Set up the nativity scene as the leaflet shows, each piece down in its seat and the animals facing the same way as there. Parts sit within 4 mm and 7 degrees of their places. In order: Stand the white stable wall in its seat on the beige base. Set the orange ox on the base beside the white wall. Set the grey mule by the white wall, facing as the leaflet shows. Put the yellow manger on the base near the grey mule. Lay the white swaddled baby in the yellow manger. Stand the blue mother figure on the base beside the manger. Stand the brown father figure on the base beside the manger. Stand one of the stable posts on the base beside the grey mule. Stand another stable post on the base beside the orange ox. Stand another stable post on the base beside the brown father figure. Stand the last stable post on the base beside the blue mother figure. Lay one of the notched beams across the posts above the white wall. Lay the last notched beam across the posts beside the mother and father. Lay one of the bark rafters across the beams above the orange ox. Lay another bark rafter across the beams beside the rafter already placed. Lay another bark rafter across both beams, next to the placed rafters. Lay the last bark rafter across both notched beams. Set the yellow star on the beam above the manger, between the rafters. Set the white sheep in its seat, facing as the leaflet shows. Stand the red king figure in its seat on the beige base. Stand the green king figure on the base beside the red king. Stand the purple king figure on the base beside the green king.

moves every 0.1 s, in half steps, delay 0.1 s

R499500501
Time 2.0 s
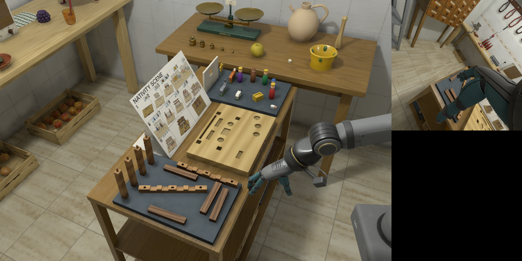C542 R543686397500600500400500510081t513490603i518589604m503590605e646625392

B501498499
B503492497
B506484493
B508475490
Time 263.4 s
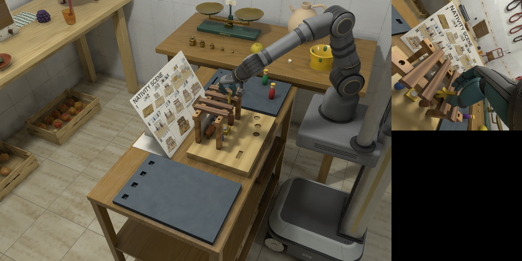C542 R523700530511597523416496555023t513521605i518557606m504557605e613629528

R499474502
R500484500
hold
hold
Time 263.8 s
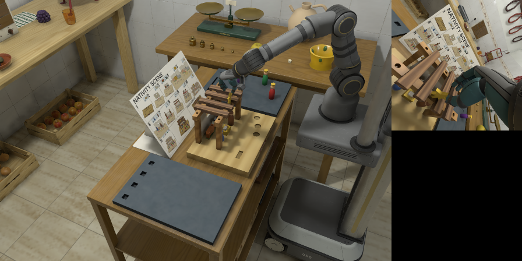C542 R523696530511597523416496555023t513521605i518557606m504557605e614629529

hold
hold
R503502517504498497500t500496500i500505500m500505500
R507504535505496494500
R516508568509494491500t500496500
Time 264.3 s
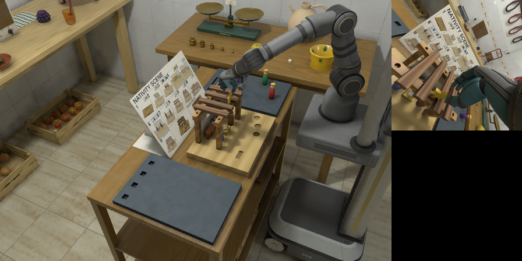C542 R524696531511596524416496554026t513520605i518559606m504559605e614629529

R522512595512494490500
R529516619512494490500
R532518627511494492500
R533520632510494494500
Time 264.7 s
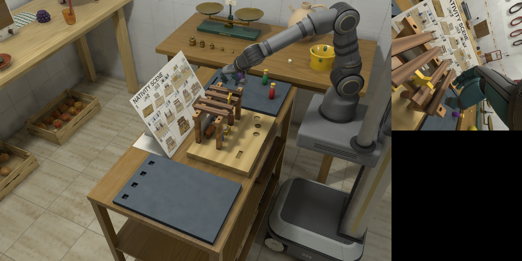C542 R528698547516594530414498551032t513517605i518562606m504561605e617628531

R533524632510496494500
R533528629510496494500
R533534629510496494500
R532544625510496494500
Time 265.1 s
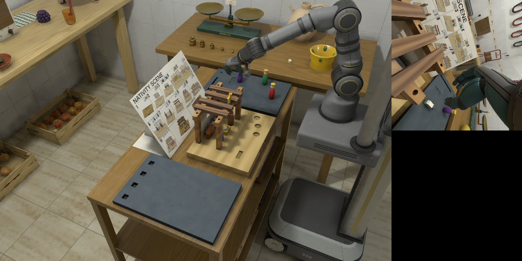C542 R533702569518591536412499548032t513517605i518562606m504562605e620627534

R531556620510496494500
R527576604510496494500
R521594588510496494500
R516612563507496495500e437528529
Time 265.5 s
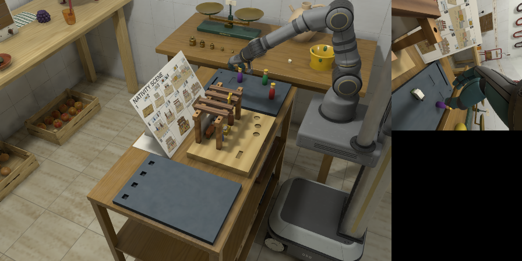C542 R538712589521588542411499546032t513517605i518562606m504562605e617628537

R509620540506496496500e429536528
R506622521
R501614507
R499588502
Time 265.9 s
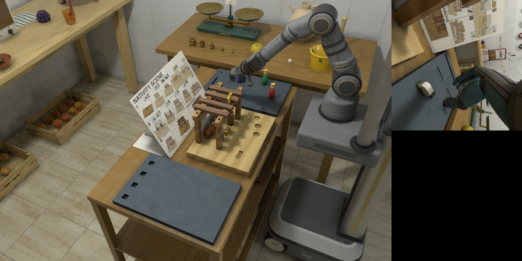C542 R540732596523586545411500545032t513517605i518562606m504562605e605633542

R500556500
R499526502
hold
hold
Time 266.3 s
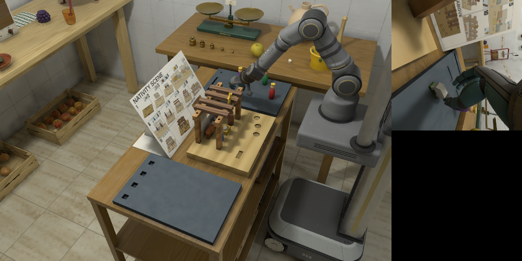C542 R540742596522586545410500544032t513517605i518562606m504562605e598639544

hold
R502510501
R504522502
R504536502
R503542504
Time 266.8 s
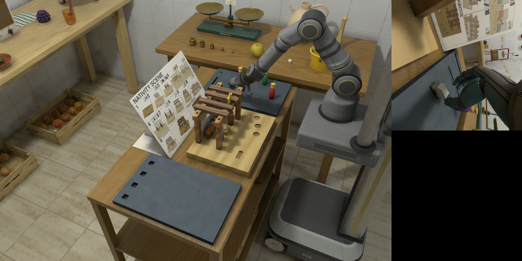C542 R540744596522586545410500544032t513517605i518562606m504562605e597639544

R501534503
R502522501
hold
R500502500
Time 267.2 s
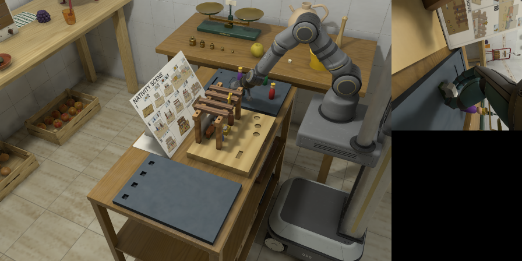C542 R541750597522586545410500544032t513517605i518562606m504562605e594643546

hold
hold
Rt500507500i500494500m500495500
hold
Rt500507500i500493500m500495500
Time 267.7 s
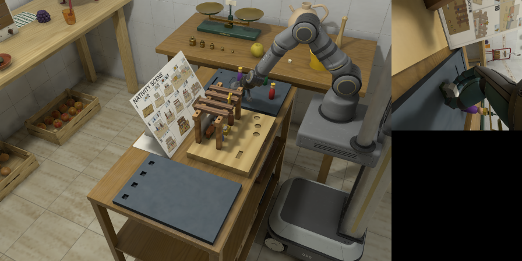C542 R541750597522586545410500544030t513518605i518561606m504561605e593643546

Rt500506500i500493500m500495500
Rt500505500i500493500m500495500
Rt500505500i500493500m500495500
Rt500501500i500498500m500494500
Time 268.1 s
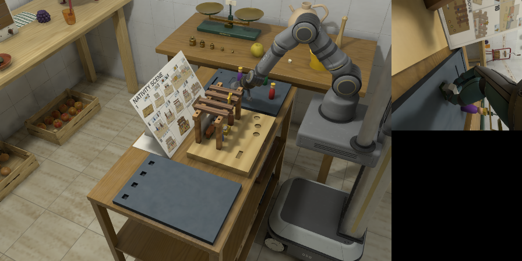C542 R541750597522586545410500544015t513526605i518553606m504554606e593643546

Ri500499499m500494500
Rt500505498i499494498m500499499
Rm500501499
hold
